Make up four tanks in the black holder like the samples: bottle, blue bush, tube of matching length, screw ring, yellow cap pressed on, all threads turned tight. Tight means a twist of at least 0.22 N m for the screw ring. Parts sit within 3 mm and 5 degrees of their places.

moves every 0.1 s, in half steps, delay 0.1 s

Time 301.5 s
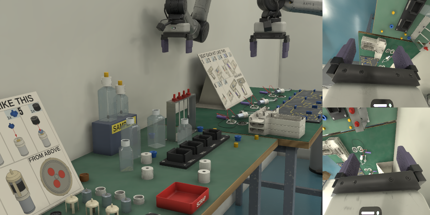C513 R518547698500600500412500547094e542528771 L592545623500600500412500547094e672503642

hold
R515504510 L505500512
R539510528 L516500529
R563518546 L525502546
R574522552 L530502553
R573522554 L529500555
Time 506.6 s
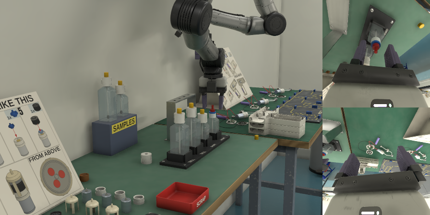C513 R544557737500600500515500599094e624522751 L548594650500600500597500476048e525509582

L495482497500498500500
L486448492500492500500
L458444477500484500500
L421476456500476500500e478450453
L395504442500470500500e476446452
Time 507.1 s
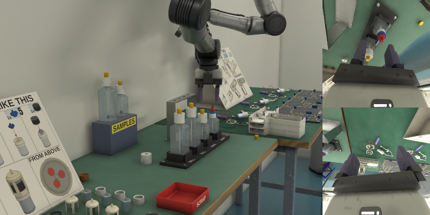C513 R544557737500600500515500599094e624522751 L542585647500600500599500484048e523505577

L385514434500468500500
L393518429501470498500
L397520422500470500500
L404520413500470500500
L415520405500470500500
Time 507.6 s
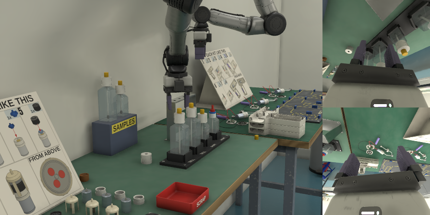C513 R544557737500600500515500599094e624522751 L516589631500600500599500510048e519493566

L425520397502468501500
L432520392499468502500e503470474
L439530391499470502500
L444548398500470500500
L457560417500474500500
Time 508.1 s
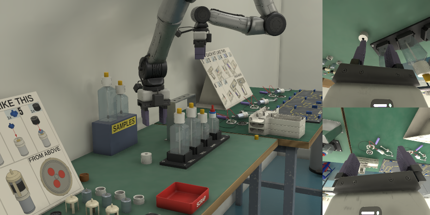C513 R544557737500600500515500599094e624522751 L494597600500600500591500541048e520485560

L474566451500480500500
L488554480500488500500
L497526496
hold
hold
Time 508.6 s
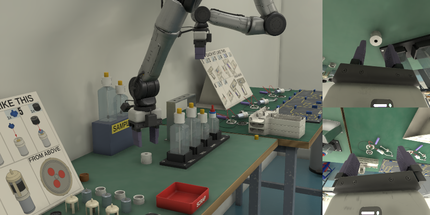C513 R544557737500600500515500599094e624522751 L489609591500600501585499552048e520491565

L503532499
L503562499
L504564502
L503544499499500502500
L500522496
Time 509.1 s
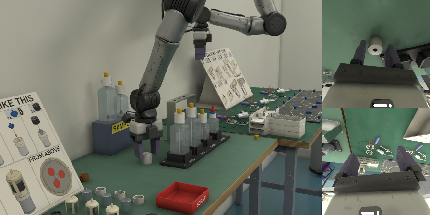C513 R544557738500600500515500599094e624522751 L489620591501600501585499552048e520499572

L501508498
hold
hold
L500500500500500500474
hold
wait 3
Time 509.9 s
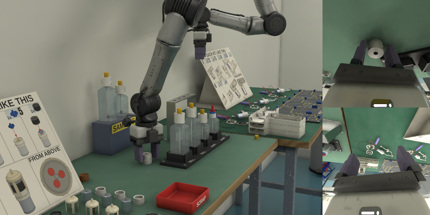C513 R544557737500600500515500599094e624522751 L489622590500600500585500552048e521501575

hold
hold
hold
L500480500
L500446500e490452456
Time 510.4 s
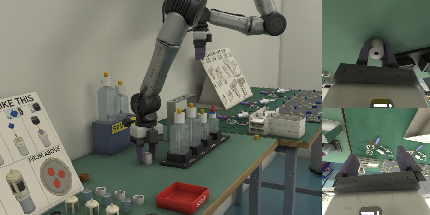C513 R544557737500600500515500599094e624522751 L490622591500600500585500552033e521501575

L503412504
L509394516
L522398542501486498500
L537416570501460498500
L549440593500440500500
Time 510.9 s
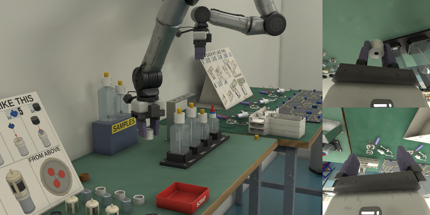C513 R544557737500600500515500599094e624522751 L492600594500600500583500555033e521486560

L557460604500434500500
L563474606501434498500
L570478605501432498500e517542523
L578478598500432500500
L585478590500434500500
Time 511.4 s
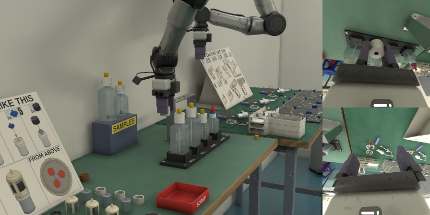C513 R544557737500600500515500599094e624522751 L507588621500600500539500592033e527491560

L593478579500434500500
L600478571500434500500
L605482567500434500500
L607486563500434500500e566554530
L595500552500442500500e562548532
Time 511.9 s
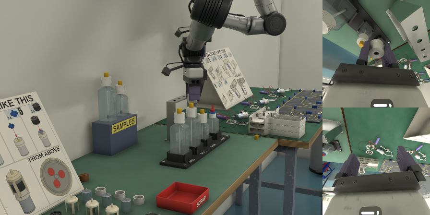C513 R544557737500600500515500599094e624522751 L532582641500600500478500598033e540505566

L570518539500460500500e553538529
L540524522500478500500e536524522
L518512510500490500500e515510510
hold
L498500499
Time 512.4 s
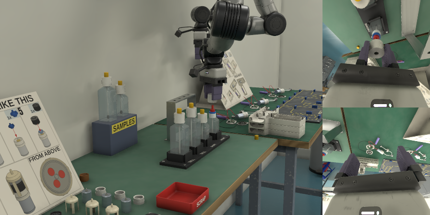C513 R544557737500600500515500599094e624522751 L549585650500600500448500585033e551513573

hold
L500508500
L502522501
L502536501
L502546501
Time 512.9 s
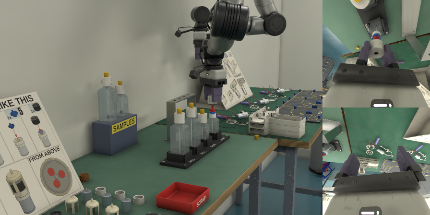C513 R544557737500600500515500599094e624522751 L549587650500600500448500585033e551514573

L500542500
L500532500
L500520500502526501500
L500510500502570501500e454494504
L500504500500600500500e434488507
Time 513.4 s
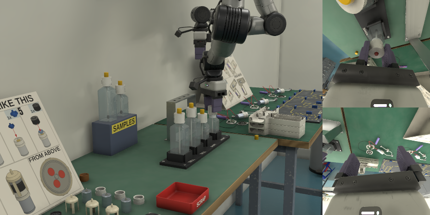C513 R544557737500600500515500599094e624522751 L549596650500600500454500589033e552516576

L500504500500610500500
L500504500500596500500
L500504500500566500500e457492511
L501504503500546500500
L501504503500540500500
